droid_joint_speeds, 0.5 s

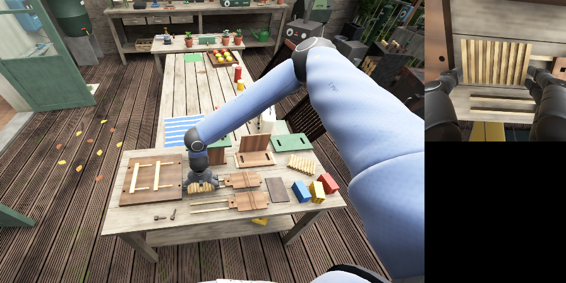R joints 90 15 -127 112 -55 -19 -88, 599 -8 33, 11 0 -99, 2 -100 0, 131, tips 0 -78 177, 15 75 178, -15 75 178. Torso joints 829. Base. Camera 137 -13 864, 67 -7 -73, -11 -99 0

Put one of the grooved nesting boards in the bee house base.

[0.00, 0.00, 0.00, 0.00, 0.00, 0.00, 0.00, 0.26, 0.000, 0.023, 0.004, 0.000, -0.017, 0.002, 0.000, -0.017, 0.002, 0.000, 0.000, 0.000, 0.000]
